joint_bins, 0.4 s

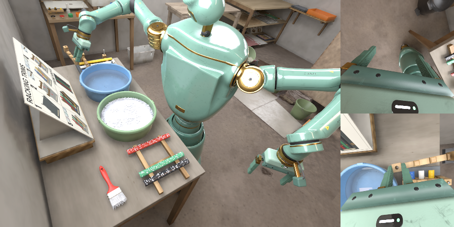R joints 84 121 -85 114 -105 60 -9, 326 -610 929, 43 -10 -90, -22 -98 0, 23. L joints 41 120 -47 130 124 -76 59, 300 470 936, 1 0 -100, 34 -94 0, 110. Torso joints 256. Base. Camera 817 303 1520, -62 -34 -70, -59 79 15

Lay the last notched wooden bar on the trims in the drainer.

135 173 112 168 131 120 114 0 128 128 128 128 128 128 128 255 128 128 128 128
